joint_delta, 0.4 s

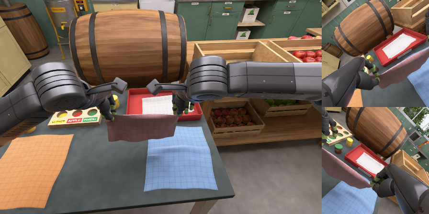R joints 101 37 -92 122 -118 82 -97, 444 -78 205, -1 3 -100, 100 8 0, 0, tips 14 44 122, 23 51 126, 5 46 125, -13 47 122, -28 49 109. L joints 68 42 -53 127 51 -100 70, 437 132 205, -1 -11 -99, -100 -2 1, 31, tips 15 -41 124, 20 -54 124, 4 -120 123, -13 -52 120, -28 -83 109. Torso joints 299. Base. Head -3 42. Camera 93 -4 573, 72 -4 -70, -5 -100 0

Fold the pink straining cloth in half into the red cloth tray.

R495575503448517443382500t505524487i496480490m500493496r500500500l500501500 L536391461399453492503485t502492498i500509496m500500501r500500500l500500500 B500500500
